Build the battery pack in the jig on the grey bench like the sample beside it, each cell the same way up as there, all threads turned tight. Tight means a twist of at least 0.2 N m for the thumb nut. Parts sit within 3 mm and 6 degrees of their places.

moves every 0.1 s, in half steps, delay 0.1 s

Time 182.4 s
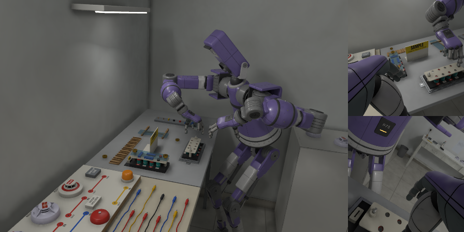C521 R537662625513599503597488477052t515499624i515588625m506543575r490540566e497609695 L564632550510591541597500476096t515512623i521394624m504394625r487393622e653605535

R516500630504500476500t500512500i500488500e529518621
R520504636502500481500t500512500i500488500e544512632
R521506639499500487500t500511500i500488500e559504636
R521510639494502493500t500510500i500490500e580498639
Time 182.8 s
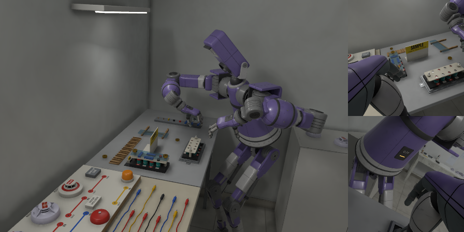C521 R541662652528596505594474476030t515514624i515574625m506543575r490540566e503612721 L564632550510591541597500476096t515512623i521394624m504394625r487393622e653605535

R521512639491504500500t500509500i500495500
R522514637487506509500t500510500i500497500
R524518640484506517500t500502499i500495499m500500499
R526522637481506522500t500501500i500499500
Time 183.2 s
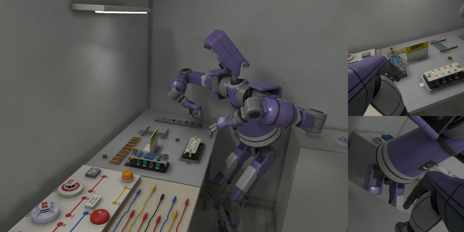C521 R545664681525597495593474475015t515525625i515566626m506543575r490540566e525611751 L564632550510591541597500476096t515512623i521394624m504394625r487393622e653605535

R525528639476508529500t501500500i500499500e718470585
R524536636474506534500t501506499i501496499r500500499e729474553
R526542623473504536500t500502500i500501500r500499500e706482514
R520546592480502530500t500502500i500499500r500499500e649492495
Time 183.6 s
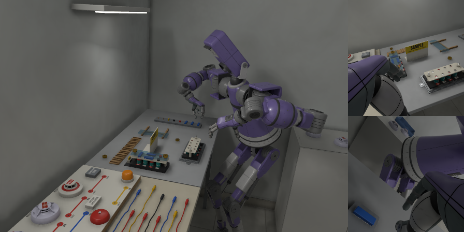C521 R549671709504597475596490473010t516528624i516563625m506543574r490540566e568605770 L565632550510591541597500476096t515512623i521394624m504394625r487393622e653605535

R514546557488500521500t500505499i500495499m500500499r500500499e579500490
R505538528495500511500t500501500i499500500m500500501r500501500
R501526512i499503500
R499512502r500500501
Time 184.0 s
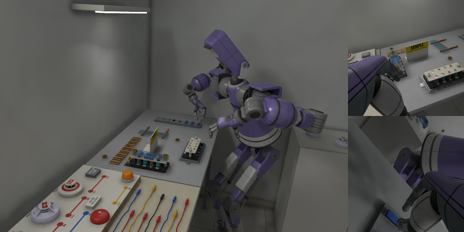C521 R551679719491594466596499473007t515530624i515561625m507543574r490540565e590604768 L564632550510591541597500476096t515512623i521394624m504394625r487393622e653605535

hold
hold
R498510499
R498520499
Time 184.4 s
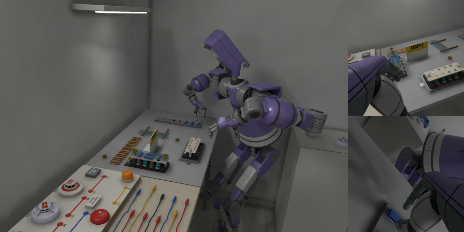C521 R551680719491594467596500473010t515529624i515565625m507543575r490540566e589604769 L564632550510591541597500476096t515512623i521394624m504394625r487393622e653605535

R498524499
R498522499
R500516500
R500510500
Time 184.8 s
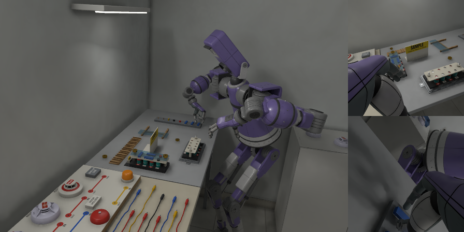C521 R550685719491594467596500473010t515529624i515565625m507543575r490540566e586605769 L564632550510591541597500476096t515512623i521394624m504394625r487393622e653605535

hold
hold
Rt500504501i500496501
hold
Rt500504500i500495500
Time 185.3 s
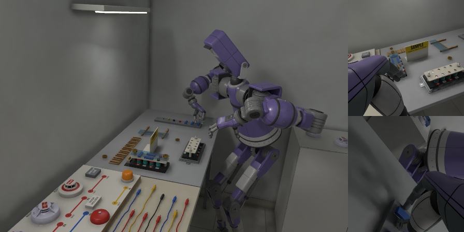C521 R551685719491594467596500473009t514530624i515564626m507543575r490540566e586605769 L564632550510591541597500476096t515512623i521394624m504394625r487393622e653605535

Rt501506500i501492500
Rt501506500
Rt501500500i501491499
Rt500502499i501490498
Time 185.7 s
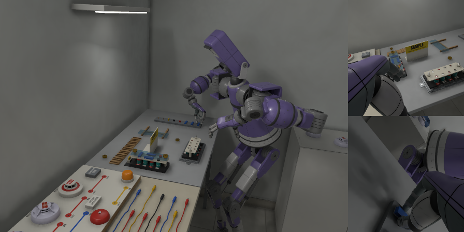C521 R551685719491594467596499473003t515534625i515561627m507543575r490540566e586605769 L564632550510591541597500476096t515512623i521394624m504394625r487393622e653605535

Rt501507498i502490497m500500499r500500499
R497506501501502503500t501513497i502487496m500500497r500500497
Rt501514496i502487495
R497500501i502486495m500500497r500500497
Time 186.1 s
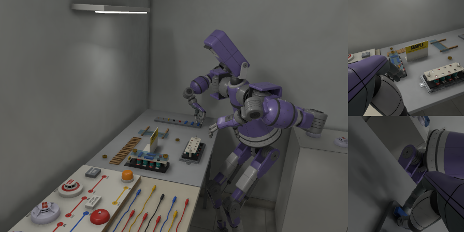C521 R551685719491594467596500472002t515534625i516559627m507543573r490540564e586605769 L565632550510591541597500476096t515512623i521394624m504394625r487393622e653605535

R497492501500498500500t501511496m500500497r500500497
R497476492499494497500t501510497i502488496m500500497e496502500
R494456475497486492500t501507498i501491497m500500497r500500497e472502503
R485446445497472483500t501506498i501493498m500500497r500501498e420510508
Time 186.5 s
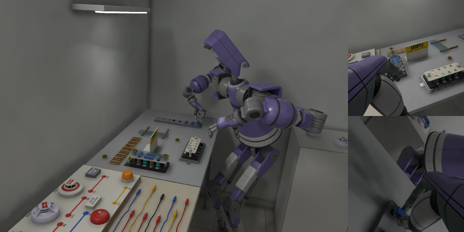C521 R550682718493594466597498475002t515534625i516558626m507544569r490540561e586605769 L564632550510591541597500476096t515512623i521394624m504394625r487393622e653605535

R477446411498456475500t501507498
R472452387499444473500t501509498i501491498r500501499
R474462378500442476500t501510497i501490497m500501498r500501499
R476468377500442480500t501511497i502488496r500501498
